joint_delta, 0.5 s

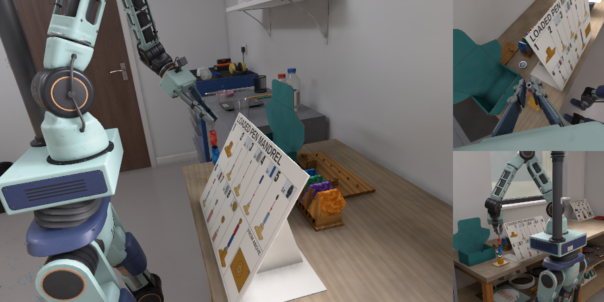R joints -28 24 32 128 116 -66 150, 377 174 238, 50 -48 -72, -70 -71 -2, 14. Torso joints 443. Base. Camera 237 -737 501, 18 90 -39, 97 -23 -9

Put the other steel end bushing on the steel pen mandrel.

R485539486502472504541486
